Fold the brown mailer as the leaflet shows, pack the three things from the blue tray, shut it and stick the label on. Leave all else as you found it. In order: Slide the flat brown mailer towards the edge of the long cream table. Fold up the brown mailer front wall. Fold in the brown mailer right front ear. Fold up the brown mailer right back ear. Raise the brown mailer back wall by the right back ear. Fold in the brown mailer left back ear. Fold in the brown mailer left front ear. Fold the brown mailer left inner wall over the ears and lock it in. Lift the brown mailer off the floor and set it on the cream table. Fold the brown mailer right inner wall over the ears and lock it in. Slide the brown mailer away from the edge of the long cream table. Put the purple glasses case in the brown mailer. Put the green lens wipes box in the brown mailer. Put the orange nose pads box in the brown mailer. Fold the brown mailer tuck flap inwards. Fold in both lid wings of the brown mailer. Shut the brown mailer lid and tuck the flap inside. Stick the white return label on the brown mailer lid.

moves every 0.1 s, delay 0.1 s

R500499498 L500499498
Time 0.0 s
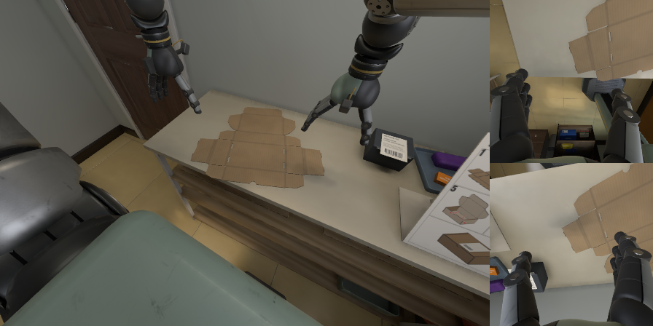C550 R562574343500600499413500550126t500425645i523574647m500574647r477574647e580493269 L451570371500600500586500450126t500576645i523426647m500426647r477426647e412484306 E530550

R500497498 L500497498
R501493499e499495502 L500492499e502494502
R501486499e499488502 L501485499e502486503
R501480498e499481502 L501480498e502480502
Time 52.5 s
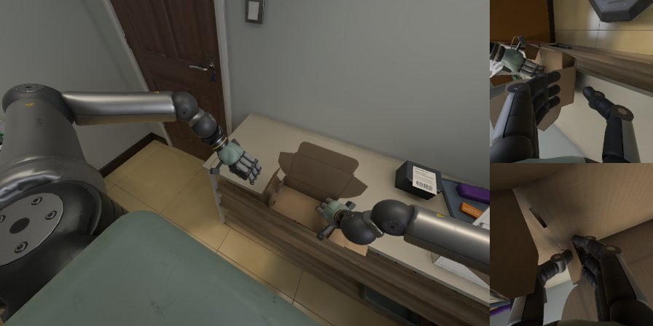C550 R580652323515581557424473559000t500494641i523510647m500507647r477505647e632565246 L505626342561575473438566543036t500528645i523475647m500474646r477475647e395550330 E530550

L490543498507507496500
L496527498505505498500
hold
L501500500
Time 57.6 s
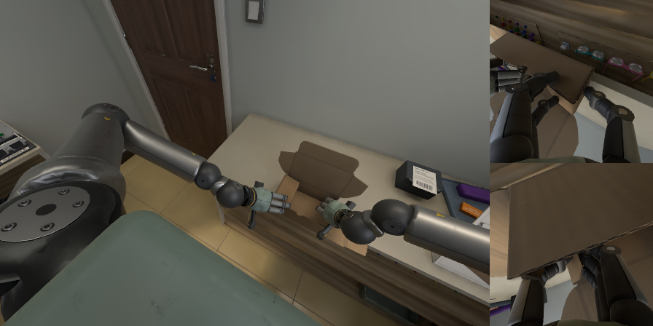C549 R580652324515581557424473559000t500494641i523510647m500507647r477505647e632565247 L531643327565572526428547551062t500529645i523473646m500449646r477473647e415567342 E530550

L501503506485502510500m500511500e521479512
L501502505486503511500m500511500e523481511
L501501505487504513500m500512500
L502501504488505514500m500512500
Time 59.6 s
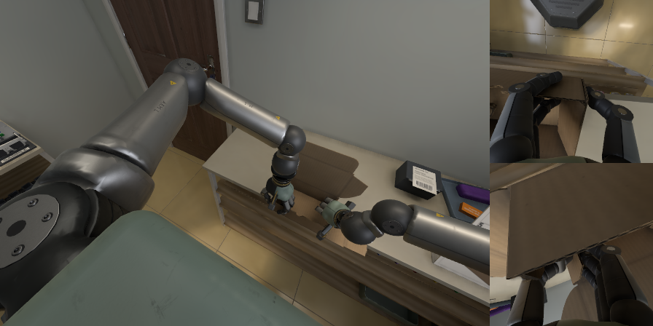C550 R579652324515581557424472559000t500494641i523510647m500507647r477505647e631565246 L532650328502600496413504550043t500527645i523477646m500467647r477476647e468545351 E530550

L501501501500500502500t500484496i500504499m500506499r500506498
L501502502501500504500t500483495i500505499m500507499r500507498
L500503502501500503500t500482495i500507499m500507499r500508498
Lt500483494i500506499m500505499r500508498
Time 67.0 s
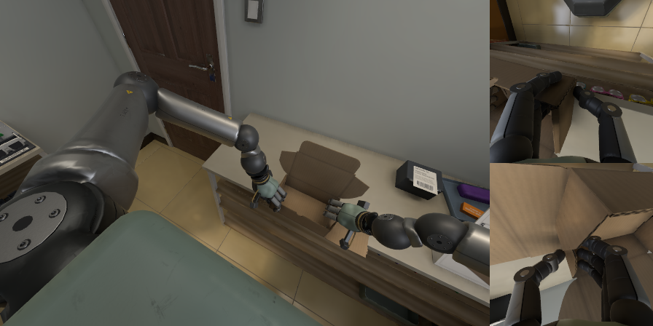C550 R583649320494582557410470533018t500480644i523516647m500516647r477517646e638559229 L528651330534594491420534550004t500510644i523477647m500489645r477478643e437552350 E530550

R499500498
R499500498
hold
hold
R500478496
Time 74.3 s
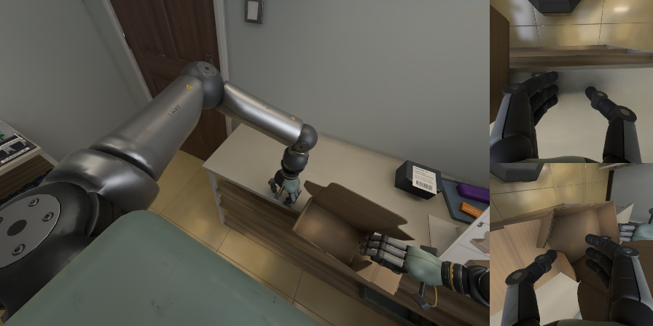C549 R598644283446570546440429537045t500468645i523530647m500531647r477530647e638556183 L540654341499600504419497559043t500532645i523471646m500471646r477471646e476546349 E530550

R499499501
hold
Li500497502m500495501r500497501
Li500496502
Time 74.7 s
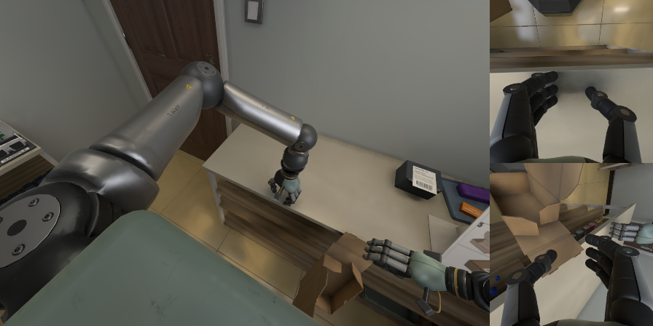C550 R599645282446570546440429537045t500468645i523530647m500531647r477530647e638556182 L540654341499600503419498559043t500532645i523471646m500471646r477470646e476546349 E530550

R499499501
R499499502 Lm500496501
hold
Li500495502
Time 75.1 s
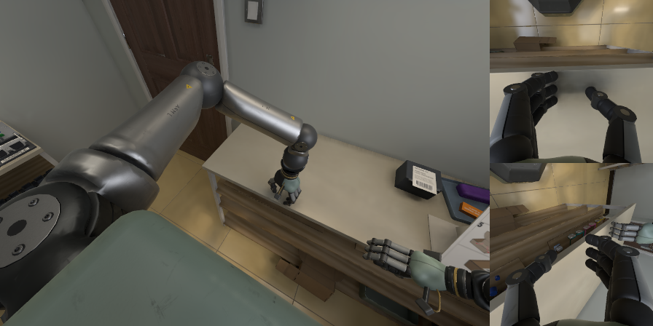C550 R599645283446570546440429537045t500468645i523530647m500531647r477530647e638556182 L540654341499600503419498559045t500532645i523471646m500470646r477470647e476546349 E530550

hold
Lr500497500
E488506
Li500494502r500497500 E462518
E429533
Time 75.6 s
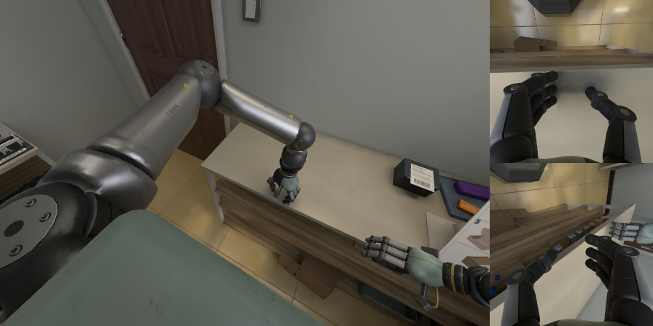C550 R598644285445570545439429536045t500468645i523530647m500531647r477530647e639555186 L537654342499600503418498557045t500532645i523471646m500470646r477469647e473546349 E529551

E400547
E385554
Lr500499501 E388552
Li500493502m500496502 E409542
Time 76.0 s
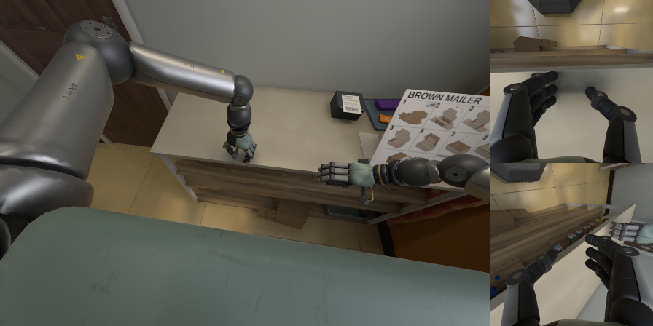C561 R569641323431570519430429508045t500468645i523530647m500531647r477530647e646552249 L490651350498600503402498519045t500532645i523471646m500470646r477468646e429542331 E505562

Lr500500501 E443526
hold
Lm500496501
Li500493502
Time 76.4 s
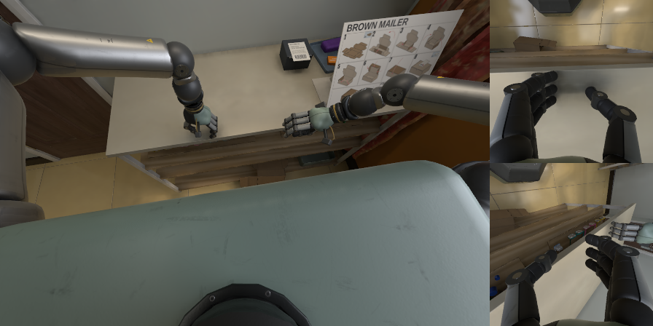C568 R545640339429570501430429490045t500468645i523530647m500531647r477530647e639551287 L461649346497600502400498494045t500532645i523470647m500469647r477468647e407541312 E490569

Lr500501500
hold
Li500492502
R498499499501498499500t500501500i500498500m500498500r500498500 L499502498t500502500i500491501m500495500r500500499
R492497500506491493500t500503500 L498485498t500503500i500489501m500493500r500499499e502489500
R485495500511483488500t500512498i500493499m500493499r500494499e488495525 L496465496500501501500i500489501e496476496
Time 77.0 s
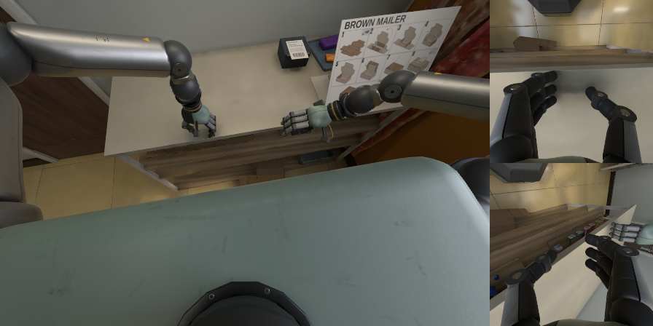C568 R544640339430572499429431487044t500468645i523529647m500530647r477530647e638551288 L460648345497600502400497493048t500533645i523467647m500467647r477469647e407541311 E490569

R481493499514479486500t500502500i500499500m500498500r500499500 L484459490500504500500i500500499m500499500e482471488
R481492498515478485500 L472465482500508499500i500505499m500503500
R481493498514479484500 L464472477499510499500i500506499
R481494499514479484500m500501500 L463475476499511499500
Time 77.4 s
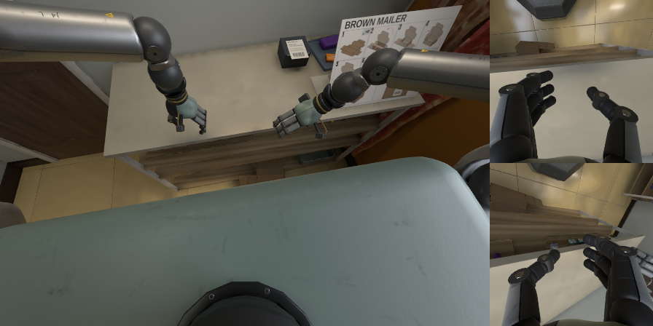C568 R536637339447585496426452452037t500472644i523527647m500527647r477527647e632548299 L452633340497600502400497501052t500534645i523464647m500465647r477467646e399530305 E490569

R482495499514479485500 L463477476499511499500
R482495499514479486500 L463478476499511499500
R482494498515478485500 L462477475499512499500e469487464
R482494497515478485500 L462477475499512499500
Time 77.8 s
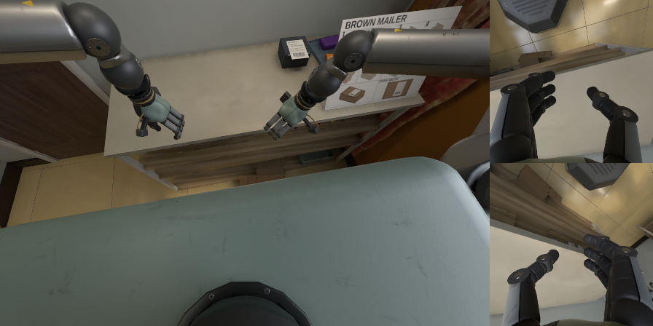C568 R530636339468595502440481423039t500471645i523528647m500528647r477528647e622545313 L436623330499600502402499518050t500535645i523466647m500467647r477467646e383524291 E490569

R482494498514479485500e456485534 L462477475499511499500
R482495498514479485500e452483532 L465479477499510499500
R482496498514479485500e449486529 L479488486499506500500
R483496497514479485500e443482526 L493496495
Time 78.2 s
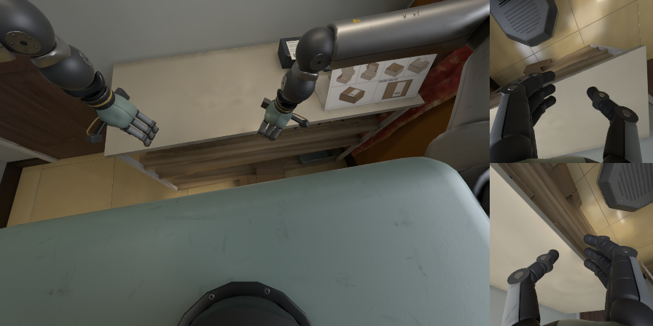C568 R523633340487598516467511406039t500471645i523528647m500528647r477528647e604538328 L421614321501600501406500533050t500535645i523466647m500467647r477467646e371520274 E490569

R483495498515479486500e438473521
R485497498514480487500e435469514
R491497498508488491500e458478507
R497497498503496497500e485492502
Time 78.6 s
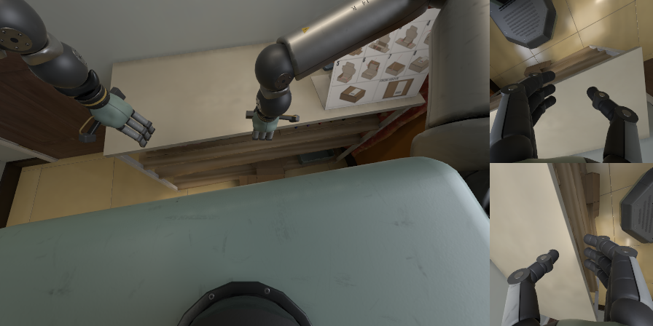C568 R516631339498594534501534406039t500471645i523528647m500528647r477528647e578528336 L421613320500600500406500534050t500535645i523466647m500467647r477467646e370520271 E490569

L502500498
hold
hold
hold
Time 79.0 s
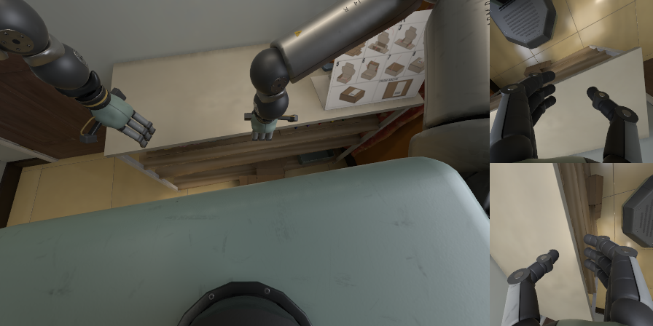C568 R516632339499594535502535406039t500471645i523528647m500528647r477528647e574526337 L421614320500600500406500534050t500535645i523466647m500467647r477467646e370520272 E490569

R501500499 L500499498
L500499498
R502500498
hold
